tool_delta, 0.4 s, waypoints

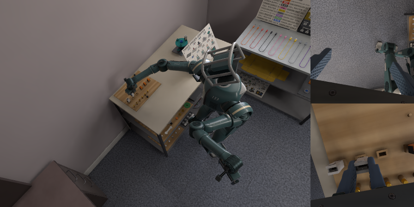R -442 1459 992, -20 97 16, 65 1 76, 22. L 216 1170 218, 0 100 0, -41 0 91, 110. Base. Camera 1548, -13 85 50, 99 15 0

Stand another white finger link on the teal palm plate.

R509591454496493538490 L500501500 B500500500
